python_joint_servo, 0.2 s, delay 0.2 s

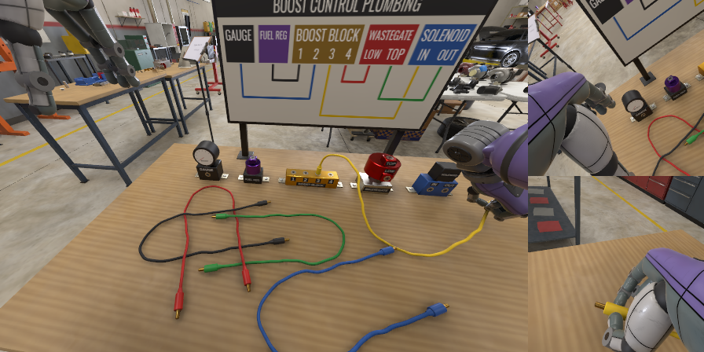R joints 135 55 -119 75 -113 100 -19, 543 -520 885, 27 -28 -92, -71 -71 1, 2, tips 18 34 106, 19 57 107, 6 45 62, -10 43 55. L joints 160 64 -73 119 99 -105 56, 405 233 1180, 0 0 -100, -100 0 0, 96, tips 15 12 123, 21 -106 124, 4 -106 125, -13 -107 122. Torso joints 338. Base. Camera 196 9 1229, 77 8 -63, 10 -100 0
right.servo_j([2.358, 0.962, -2.078, 1.315, -1.969, 1.742, -0.326])
right.gripper.move(0.002)
right.move_thumb(0.018, 0.034, 0.106)
right.move_index(0.019, 0.057, 0.107)
right.move_middle(0.006, 0.045, 0.062)
right.move_ring(-0.010, 0.043, 0.055)
left.servo_j([2.790, 1.124, -1.281, 2.082, 1.721, -1.826, 0.979])
left.gripper.move(0.096)
left.move_thumb(0.015, 0.012, 0.123)
left.move_index(0.021, -0.106, 0.124)
left.move_middle(0.004, -0.106, 0.125)
left.move_ring(-0.013, -0.107, 0.122)
torso.move(0.338)
base.move(0.000, 0.000, 0.000)

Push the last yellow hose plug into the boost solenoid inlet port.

right.servo_j([2.434, 1.044, -2.137, 1.624, -2.109, 1.591, -0.488])
right.gripper.move(0.000)
right.move_thumb(0.021, 0.056, 0.092)
right.move_index(0.023, 0.036, 0.093)
right.move_ring(-0.010, 0.043, 0.056)
left.servo_j([2.796, 1.122, -1.285, 2.081, 1.722, -1.826, 0.979])
